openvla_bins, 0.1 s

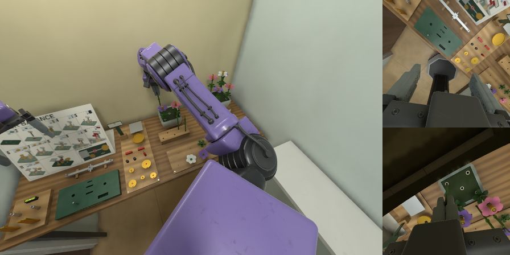R -197 -202 800, -1 52 85, 100 -6 4, 6. L -443 49 373, 0 61 79, 57 -65 50, 94. Base. Head -55 52. Camera 730, 0 -61 -79

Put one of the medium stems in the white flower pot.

128 129 130 128 128 128 0 128 128 128 128 128 128 255 128 128 128 128 128
